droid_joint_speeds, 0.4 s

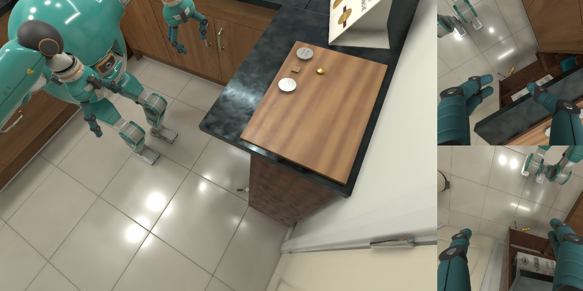R joints 131 80 -60 122 118 -104 -33, 409 -187 911, 0 1 -100, -35 94 0, 126, tips 0 -75 145, 12 74 146, -12 73 147. L joints 151 64 -87 102 -67 102 128, 494 140 925, 5 15 -99, 52 84 16, 57, tips 0 37 145, 12 -36 146, -12 -36 146. Torso joints 256. Base. Camera 926 -323 1407, -31 33 -89, 86 51 -11

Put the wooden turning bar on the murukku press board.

[-0.03, -0.01, 0.18, 0.05, 0.01, -0.08, 0.09, 0.00, 0.000, 0.000, 0.000, 0.000, 0.000, 0.000, 0.000, 0.000, 0.000, 0.02, 0.03, 0.12, 0.06, -0.01, 0.08, 0.07, 0.54, 0.000, 0.000, 0.000, 0.000, 0.000, 0.000, 0.000, 0.000, 0.000, -0.090, 0.000, 0.000, 0.000]
